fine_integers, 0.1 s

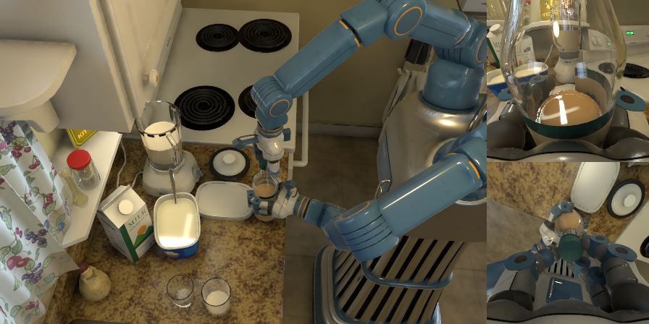R 507 121 281, 0 0 -100, 31 -95 0, 15, tips 0 -21 114, 18 24 117, -15 10 116. L 533 111 127, 94 -34 -1, -34 -94 1, 37, tips 0 35 115, 14 -26 117, -17 -25 117. Camera 497 829 1190, 6 -61 -79, -100 -9 -1
50735,12064,28056,30999,5004,-69,1494,0,-2064,11418,1826,2421,11737,-1520,959,11605,53328,11125,12718,20420,-3484,20137,3747,0,3457,11466,1389,-2587,11682,-1658,-2513,11665

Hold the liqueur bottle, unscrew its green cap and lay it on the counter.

50785,12054,28105,31024,4921,-30,1681,0,-2122,11395,1826,2485,11717,-1520,1159,11605,53189,11105,12881,20309,-3561,20316,2285,0,2272,11097,1755,-1166,10999,-1380,-1137,10997
